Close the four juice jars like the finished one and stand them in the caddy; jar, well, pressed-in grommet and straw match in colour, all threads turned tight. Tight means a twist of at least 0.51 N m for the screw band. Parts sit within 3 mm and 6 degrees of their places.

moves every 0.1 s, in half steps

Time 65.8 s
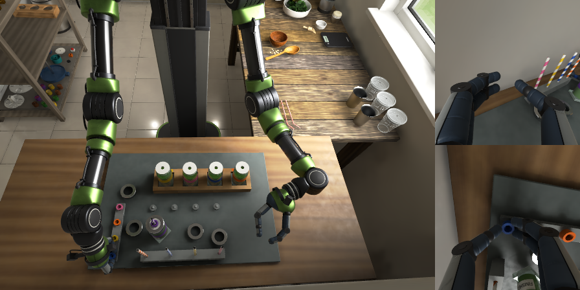C559 R422729279500600500470500595015t500482646i512514647m488514647e414662382 L546697292455521413411500546024t500521646i512480647m488480647e548677409

Rt500504498i500496498m500496498
Rt500509496i500493497m500493497
Rt500513494i500490496m500490496
hold
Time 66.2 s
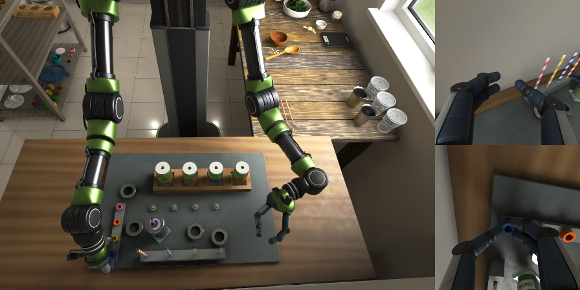C559 R422729279500600501470500595012t500484644i512513646m488514646e414662382 L546697291455521413411500546024t500521646i512480647m488480647e548677409

R500492503t500511496
R500482503m500490496
R502462506498498501500
R506436508i500490496
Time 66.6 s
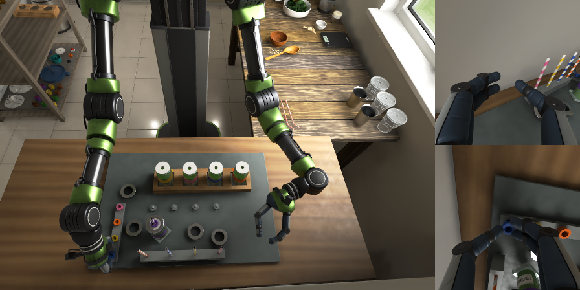C559 R422725279500600500469500595012t500484644i512513646m488514646e415663383 L546697291455521413411500546024t500521646i512480647m488480647e548677409

R514412517500496500500
R529394526500492500500
R543388540500486500500
R558392550500482500500
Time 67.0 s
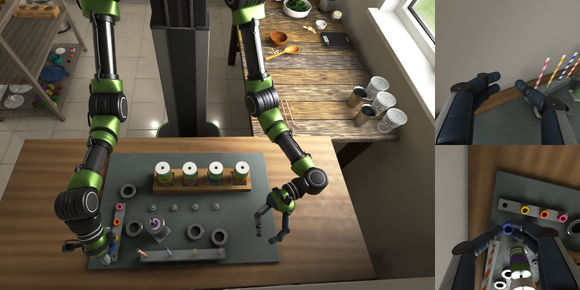C559 R426710283500600499465500594012t500484644i512513646m488513646e416666386 L546697291455521413411500546024t500521646i512480647m488480647e548677409

R568398557502480499500
R571404562502480499500
R575408564502478499500
R579412566502476499500
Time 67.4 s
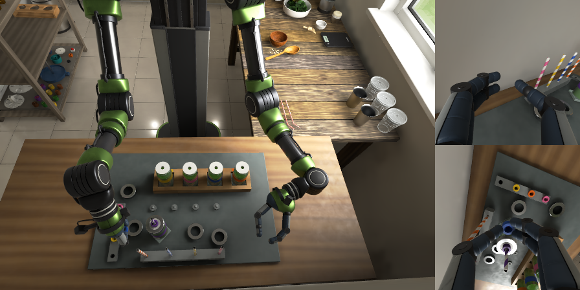C559 R441690295500600499452501588012t500484644i512513646m488513646e421669389 L546697291455521413411500546024t500521646i512480647m488480647e548677409

R585424572502474499500
R592438577503474500500
R595456582503472500500
R599474584502470499500
